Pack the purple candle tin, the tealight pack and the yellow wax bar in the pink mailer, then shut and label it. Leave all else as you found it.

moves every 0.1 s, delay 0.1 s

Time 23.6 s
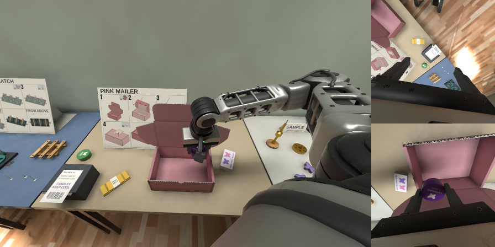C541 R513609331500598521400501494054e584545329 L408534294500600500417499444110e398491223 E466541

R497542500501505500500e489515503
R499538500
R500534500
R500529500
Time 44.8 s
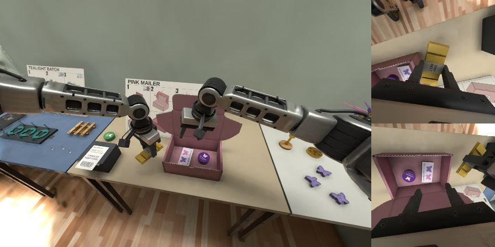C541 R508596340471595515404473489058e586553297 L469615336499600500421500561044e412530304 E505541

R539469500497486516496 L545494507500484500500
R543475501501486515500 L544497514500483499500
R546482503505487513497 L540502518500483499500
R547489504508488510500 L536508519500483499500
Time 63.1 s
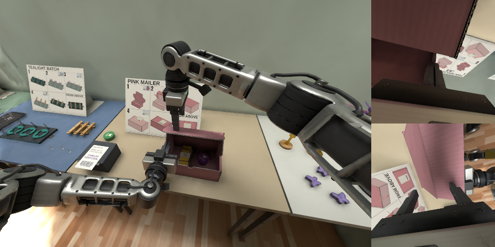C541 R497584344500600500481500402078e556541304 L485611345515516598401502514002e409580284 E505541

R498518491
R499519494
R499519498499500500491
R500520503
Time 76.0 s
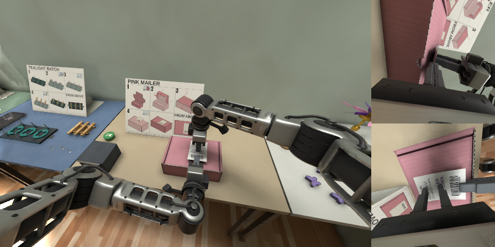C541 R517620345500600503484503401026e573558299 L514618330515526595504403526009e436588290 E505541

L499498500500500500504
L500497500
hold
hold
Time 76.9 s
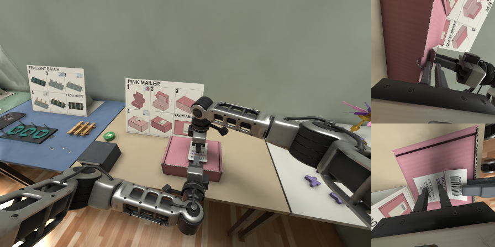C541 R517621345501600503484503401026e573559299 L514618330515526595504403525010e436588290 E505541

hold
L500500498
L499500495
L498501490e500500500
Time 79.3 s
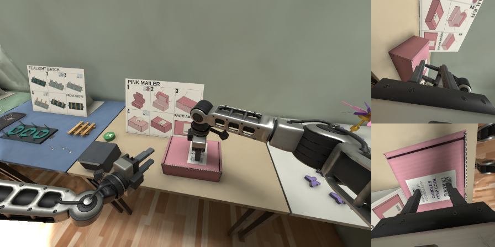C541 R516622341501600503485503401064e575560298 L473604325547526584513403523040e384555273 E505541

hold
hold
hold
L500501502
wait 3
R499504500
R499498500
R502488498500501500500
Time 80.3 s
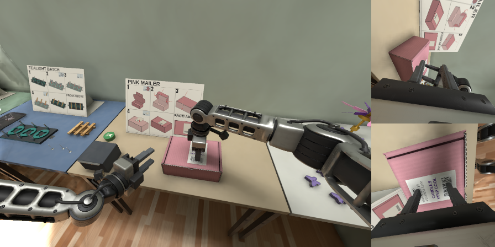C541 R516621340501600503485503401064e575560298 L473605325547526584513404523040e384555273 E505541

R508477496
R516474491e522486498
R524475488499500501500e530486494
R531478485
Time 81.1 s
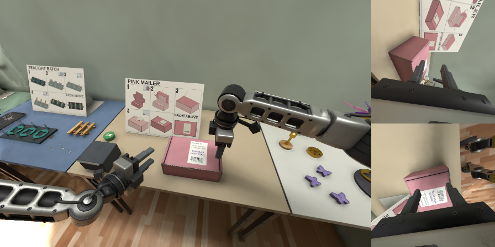C541 R535604331500600503484503401064e597551291 L473604325547526584513404523040e384554273 E505541

R528486486
R520491491
R512495495
R505497498
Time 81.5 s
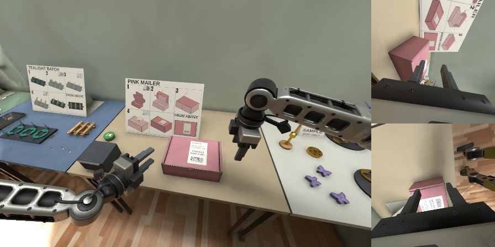C541 R548597324500600503484503401064e608548283 L473604325547526584513404523040e384554273 E505541

R501499499
hold
hold
hold
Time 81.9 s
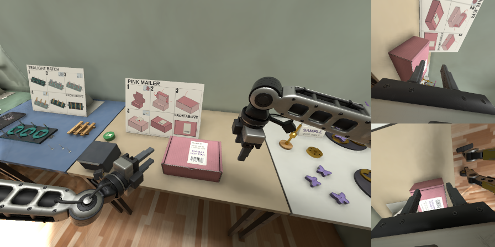C541 R549597324500600503484503401064e609548283 L473604325547526584513404523040e384554273 E505541

hold
hold
hold
hold
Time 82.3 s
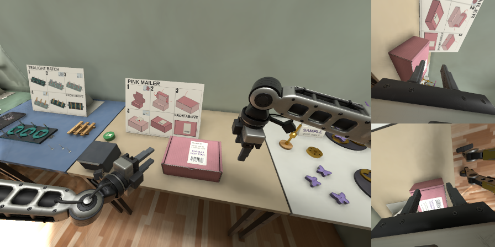C541 R549597324500600502484502401064e609548283 L473604325547526584513404523040e384554273 E505541

hold
hold
hold
hold
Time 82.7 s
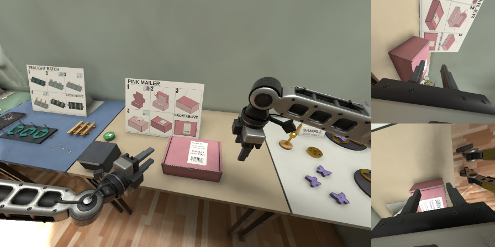C541 R549597324500600502484502401064e609548283 L473604325547526584513404523040e384554273 E505541

done
